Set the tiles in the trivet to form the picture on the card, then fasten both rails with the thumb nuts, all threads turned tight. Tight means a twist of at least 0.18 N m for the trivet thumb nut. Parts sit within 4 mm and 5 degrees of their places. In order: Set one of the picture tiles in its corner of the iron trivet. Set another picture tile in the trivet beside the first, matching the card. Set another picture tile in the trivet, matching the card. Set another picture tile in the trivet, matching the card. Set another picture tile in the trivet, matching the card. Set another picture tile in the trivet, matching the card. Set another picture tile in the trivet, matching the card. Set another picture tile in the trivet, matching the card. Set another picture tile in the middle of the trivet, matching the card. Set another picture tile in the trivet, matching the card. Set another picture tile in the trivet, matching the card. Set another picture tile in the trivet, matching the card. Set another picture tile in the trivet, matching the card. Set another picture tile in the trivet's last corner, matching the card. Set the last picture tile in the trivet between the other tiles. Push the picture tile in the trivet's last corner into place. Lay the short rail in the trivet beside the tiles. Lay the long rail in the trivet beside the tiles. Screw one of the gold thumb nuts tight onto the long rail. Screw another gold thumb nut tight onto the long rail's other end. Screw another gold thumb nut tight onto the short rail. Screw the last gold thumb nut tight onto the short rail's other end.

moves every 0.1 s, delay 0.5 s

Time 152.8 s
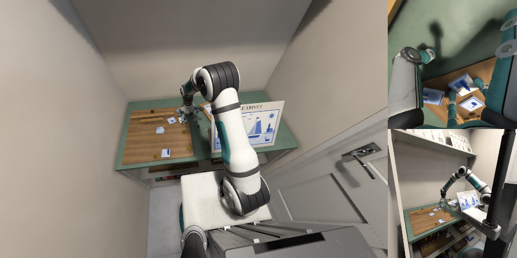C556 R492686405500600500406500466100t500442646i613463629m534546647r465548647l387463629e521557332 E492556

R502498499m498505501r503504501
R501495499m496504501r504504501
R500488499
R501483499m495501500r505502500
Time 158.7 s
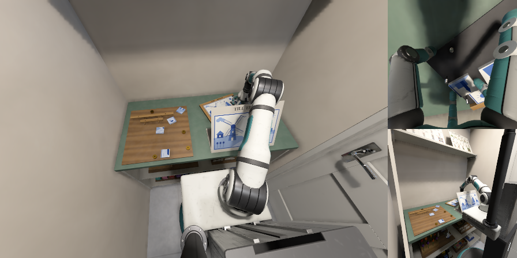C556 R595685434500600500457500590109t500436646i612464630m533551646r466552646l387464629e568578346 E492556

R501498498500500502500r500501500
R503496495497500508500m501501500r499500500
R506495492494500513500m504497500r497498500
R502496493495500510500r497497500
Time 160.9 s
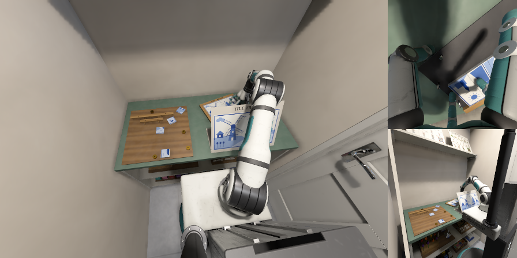C556 R590683431486599494457500590116t500435646i612464630m538554646r462554646l387464629e570580347 E492556

R467488495500497499500
R451492493500494498500
R441494492500492497500
R437496492499491497500
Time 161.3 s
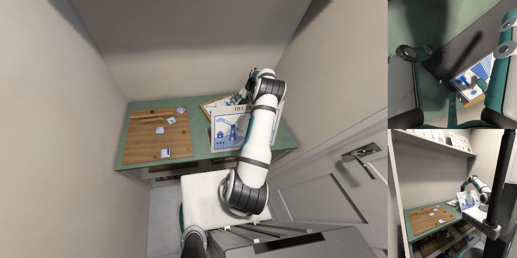C556 R590678431486599494457500590116t500435646i612464630m538554646r462554646l387464629e569576345 E492556

R435497491499490497500
R436498491499489496500
R436498491500489496500
R436499491500489497500
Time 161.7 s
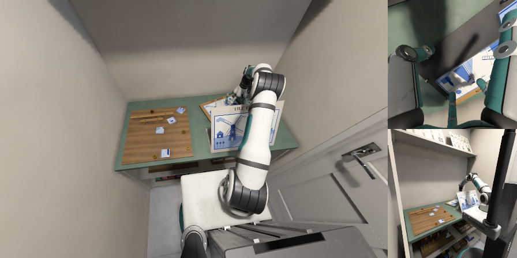C556 R574674429489599493451500587116t500435646i612464630m538554646r462554646l387464629e559567343 E492556

R437499491500488497500
R437499491500488497500
R436499492501489497500
R437500491501490497500
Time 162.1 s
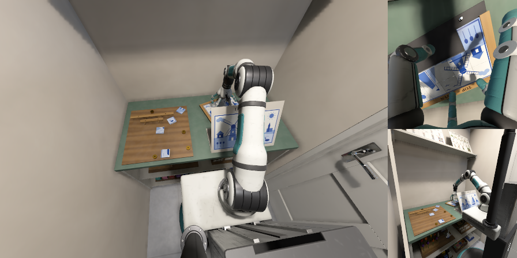C556 R546673426496599491438505579116t500435646i612464630m538554646r462554646l387464629e545562341 E492556

R439502491500491497500
R442503492500492497500
R454505494501494498500
R468507495501496500500
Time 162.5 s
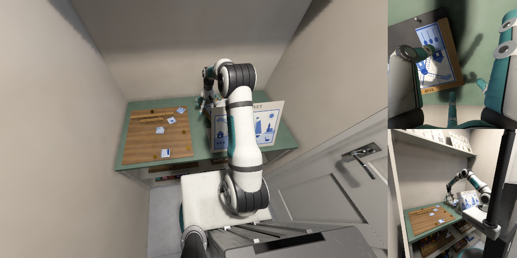C556 R519673422503600491426508567116t500435646i612464630m538554646r462554646l387464629e531561339 E492556

R484507497500497500500
R494508498
R500505499
hold
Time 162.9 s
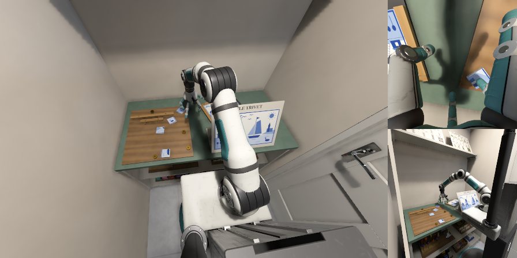C556 R493675419510599493418512556116t500435646i612464630m538554646r462554646l387464629e518566338 E492556

hold
R501499499
hold
hold
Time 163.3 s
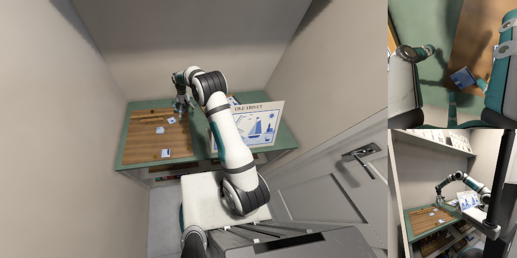C556 R486678418511599493416513553116t500435646i612464630m538554646r462554646l387464629e515568339 E492556

R502499499
hold
R502499500
hold
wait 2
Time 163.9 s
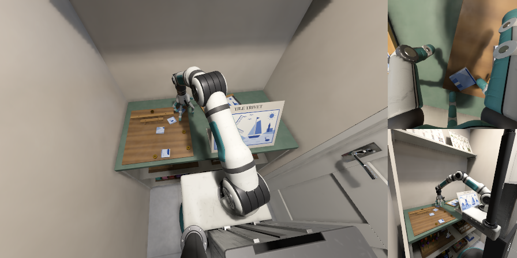C556 R486679418510599493416512553116t500435646i612464630m538554646r462554646l387464629e515568339 E492556

R501505498
R501510497
R501511497
R501507499t500501500m499498500r501498500
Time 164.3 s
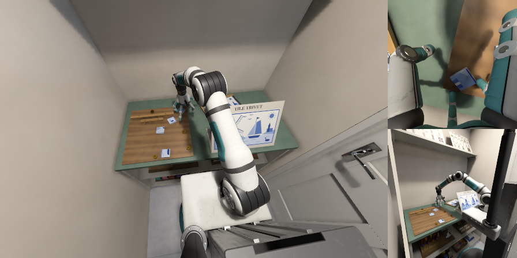C556 R486679418510599493416512553116t500435646i612464630m538554646r462554646l387464629e515568339 E492556

R501505499t500505500m497495500r503495500
R501503500t500508500m495492500r505492500
R501502499t500510500m497495500r503495500
Rm497496500r503496500
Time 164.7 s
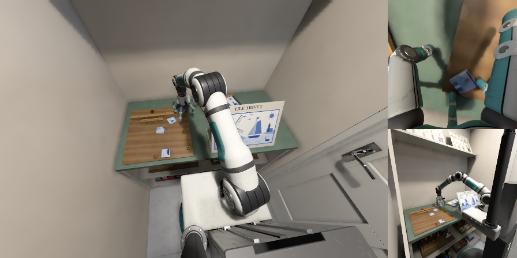C556 R486682417510599493416512553116t500435646i612464630m538554646r462554646l387464629e515569340 E492556

R500501500m497496500r503496500
Rt500499500m499500500r501500500
R499501500t500503499i499500501m497498500r502498500l501500501
R499501500500500500500t500508499i495501504m495495500r505495500l504501504
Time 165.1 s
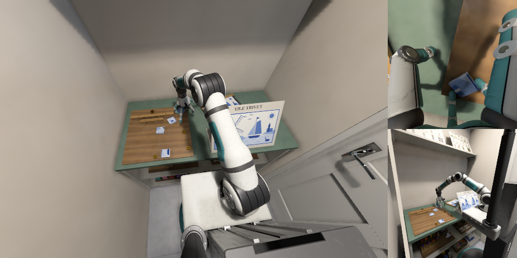C556 R486684417510599493416512553102t500442647i612464630m535548646r465548646l387464629e515571340 E492556

Rt500513498i494502505m492491499r508491499l506502505
Ri494502505l506502505
R501498499t500494501i504499496m497501500r503500500l497499497
R501494499m497504501r503503501
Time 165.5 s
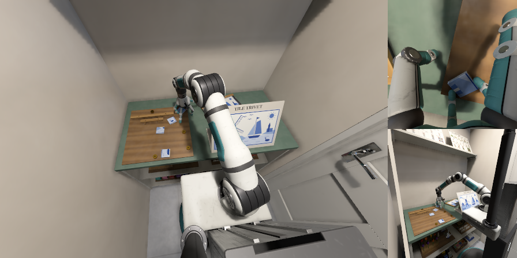C556 R486684418510599494416512554097t500445646i612464630m534545646r465546646l387464629e515571340 E492556

R501487499r503504501
R501483499m496503501r504503501
R501487499r505501500
Rm495500500
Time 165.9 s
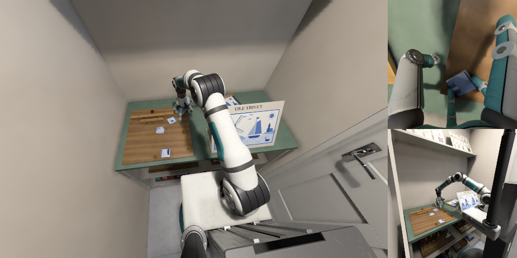C556 R485685418510599494416512554083t500456645i607465634m533540646r466540646l392465634e515571340 E492556

hold
Rm494498499r506499499
R501499499
R501498499t500498500m495499499r505500499
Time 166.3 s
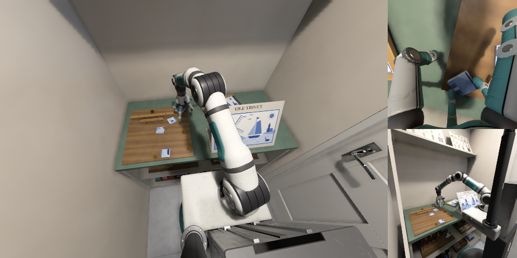C556 R485679418510599494416512554095t500447646i612464629m534545647r466545647l387464629e515569339 E492556

R503493499m495500499
R508488499500499500500t500498500m494500499
R520487498500495500500m494499499
R534490497500491500500
R548493497500486500500r506499499
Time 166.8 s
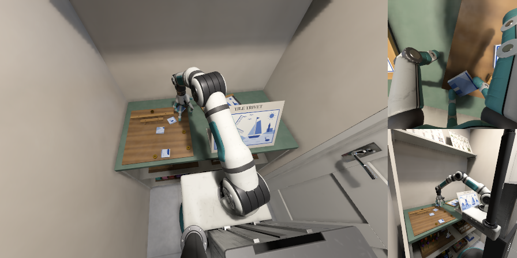C556 R485679418510599493416512553094t500447646i612464629m533545647r467545647l387464629e515569339 E492556

R558494496500482500500
R561496496501478500500r507498500
R562497496501476500500m494499500
R562498496500475500500
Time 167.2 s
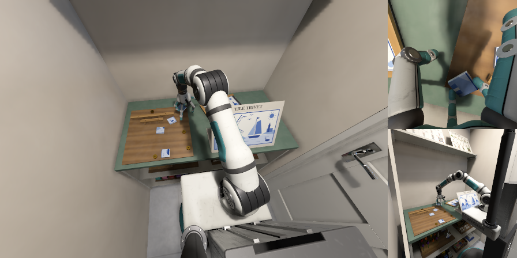C556 R491675417511599494414512549096t500445646i613464629m533545646r466546647l387464629e519564337 E492556

R562499496500475500500
R562500495500475499500
R561500495500476499500m493498499r507498499
R559501496500478499500
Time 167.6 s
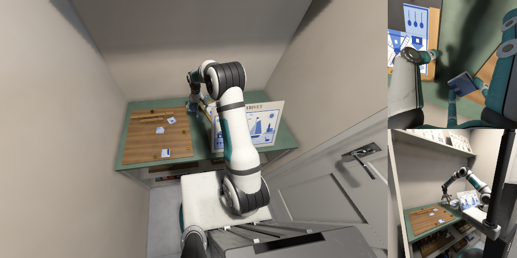C556 R516674416511599498403512522096t500445646i613464629m533545646r466546646l387464629e531555334 E492556

R556502496500481500500
R545504497500486500500
R531504498500491499500m492498500r507499500
R516506498501495499500
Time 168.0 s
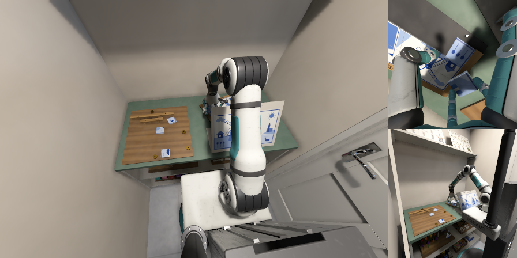C556 R542674415511599502402512484096t500445646i613464629m534546647r467545647l387464629e542551331 E492556

R507507498501497500500m492497500r508499500
R502504499500499500500
Rr508498499
R500499499
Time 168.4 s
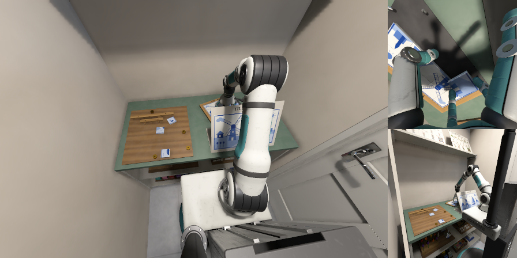C556 R564676414510599505409511460096t500445646i613464629m533545646r467545646l387464629e551551331 E492556

Rr509498499
hold
R500500499
R499504499
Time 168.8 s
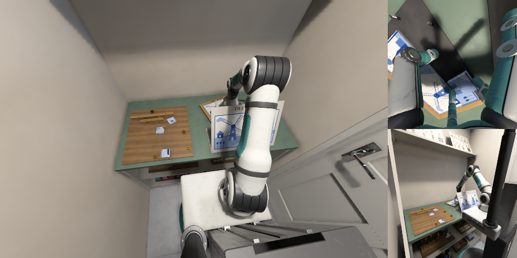C556 R567678414510599506411512457096t500445646i613464629m533545647r467545647l387464629e552552332 E492556

R498509498500499500500m492499499
R499510498
R500509499m491499499r509498499
R500506499
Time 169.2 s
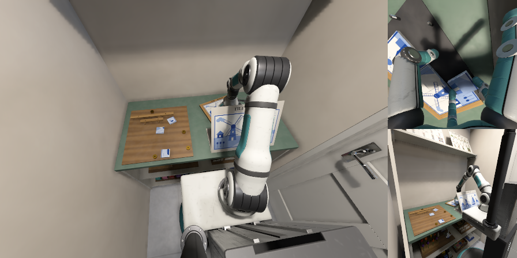C556 R567678414511599506411512457095t500445646i613464629m533544647r467545647l387464629e552552332 E492556

R500503499t500498500m492500499r508500499
Rt500494500m495504499r506503499
Rt500491500m497508499r503507499
Rt500492500m499509500r501509500
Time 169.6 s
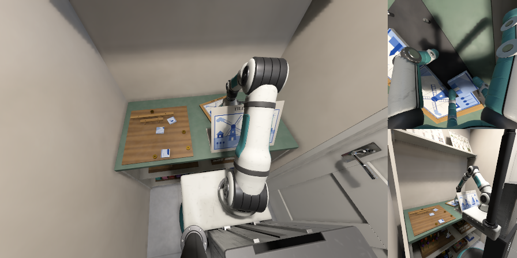C556 R566683414511599506411512456095t500445646i613464629m533545647r467545647l387464629e552553334 E492556

Rm499508500r500507500
Rm500505500r500506500
R500499499m501504500r499504500
Rr499503500
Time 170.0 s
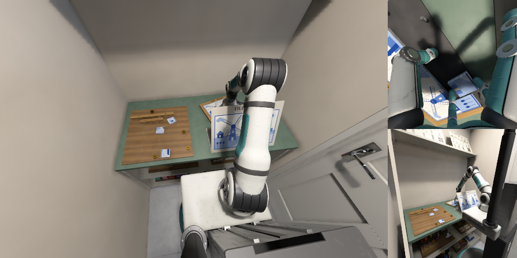C556 R566684414511599506411512456103t500439646i613464629m534548646r467548646l387464629e552554334 E492556

Rr499502500
Rm502499500r497499500
R501498500501500500500m503497500r497497500
R507496500507500503500
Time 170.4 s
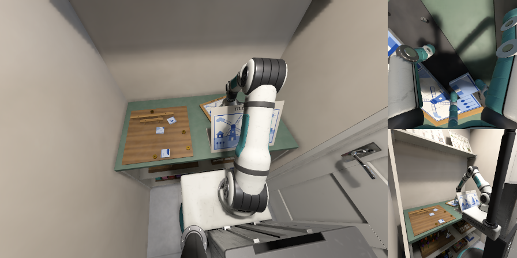C556 R566684414511599506411512456114t500435646i613464629m535555646r465555646l387464629e552554334 E492556

R512494501513500506500
R508495503510500505500
R499498506504500502500
R493500508
R491499509
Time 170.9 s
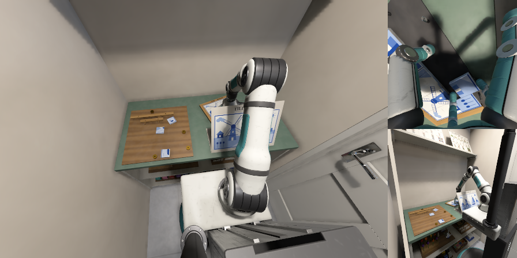C556 R567683414509599510411512457116t500435646i613464629m538554646r462554646l387464629e553553332 E492556

R491499508
R492499507
R496499504
hold
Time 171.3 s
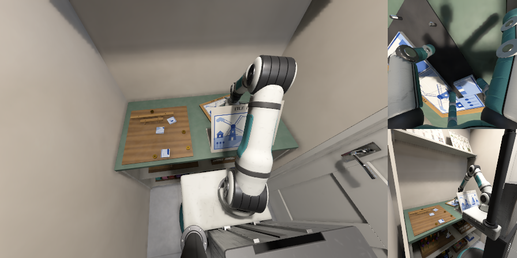C556 R568682417504598519410512458115t500435646i613464629m539553646r462553646l387464629e554551331 E492556

hold
R502499497m497500500
R504498495
R504495496
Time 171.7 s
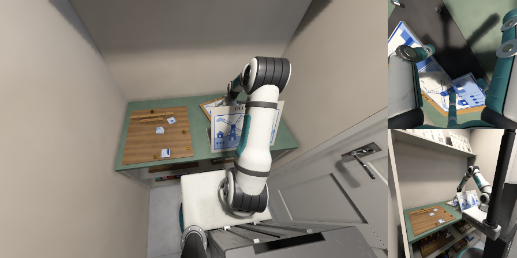C556 R565682420505598518410512458116t500435646i613464629m540553646r462553646l387464629e553553333 E492556

R503491497
R501488498m500500501
R499487498m501500500
R492487498
R483488496500501500500
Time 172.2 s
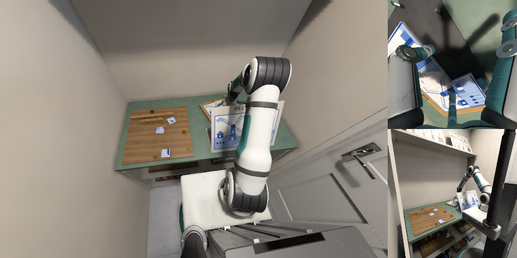C556 R565682419504598519410512458115t500435646i613464629m538553646r462553646l387464629e553552332 E492556

R467491493499502500500
R452495490499503499500
R442497489499505499500
R439498488498506500500
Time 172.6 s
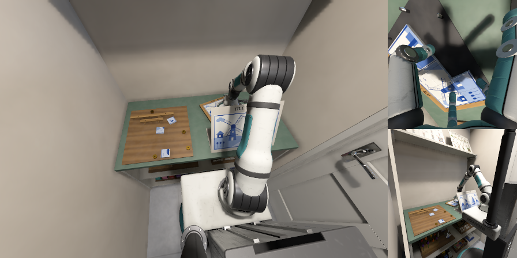C556 R565677419504598519410512458115t500435646i613464629m538553647r462553646l387464629e552549329 E492556

R438498487497506500500
R438499485497506500500
R439499483498506500500
R440499481498507500500
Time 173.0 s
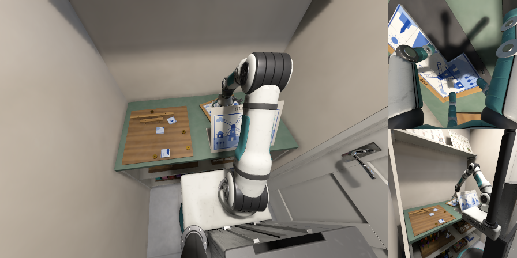C556 R549674416506598518409513461115t500435646i613464629m539553646r462553646l387464629e543546326 E492556

R441499479497507500500
R442500477497507500500
R443500474497507500500
R443499472497507500500
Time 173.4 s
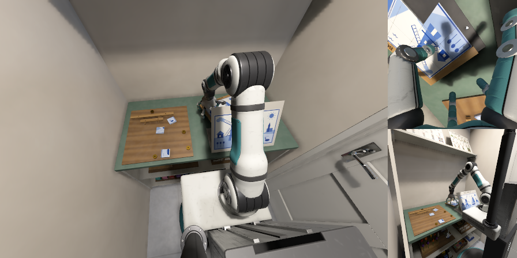C556 R522674409509599513405512470115t500435646i613464629m539553646r462553646l387464629e531546324 E492556

R444499470497506500500
R446500469497506501500
R447501469498505501500
R451503470498505500500
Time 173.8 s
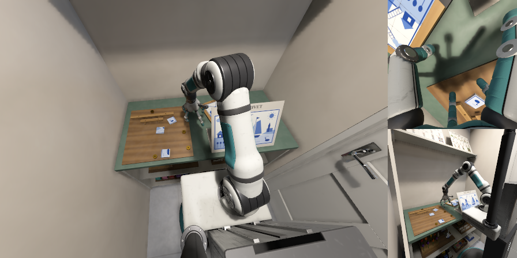C556 R496674400511599509403513480115t500435646i613464629m539553646r462553646l387464629e520547322 E492556

R461505476498504501500
R473507484499502501500
R486509492499501501500
R496509496
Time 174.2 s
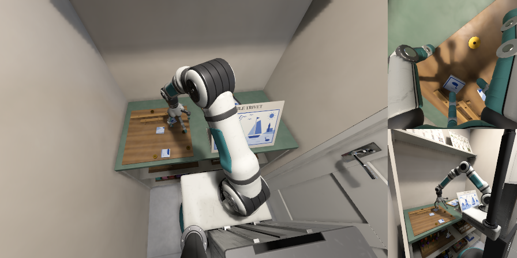C556 R471674387512599504401513489115t500435646i613464629m539553646r462553646l387464629e509549318 E492556

R500505499
hold
hold
hold
